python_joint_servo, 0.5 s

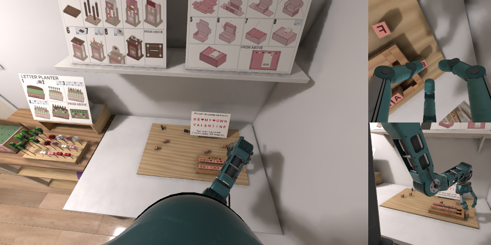R joints 32 21 85 14 -82 111, 467 -278 84, -11 -40 -91, -83 -47 30, 30, tips 0 -21 152, 22 13 152, -21 12 153. Torso joints 734. Base. Camera 108 7 844, 64 6 -76, 9 -100 0
arm.servo_j([0.556, 0.359, 1.479, 0.239, -1.432, 1.939])
arm.gripper.move(0.030)
arm.move_thumb(0.000, -0.021, 0.152)
arm.move_index(0.022, 0.013, 0.152)
arm.move_middle(-0.021, 0.012, 0.153)
torso.move(0.734)
base.move(0.000, 0.000, 0.000)

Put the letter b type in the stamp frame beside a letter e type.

arm.servo_j([0.557, 0.352, 1.452, 0.234, -1.396, 1.928])
arm.gripper.move(0.031)
arm.move_thumb(0.000, -0.023, 0.152)
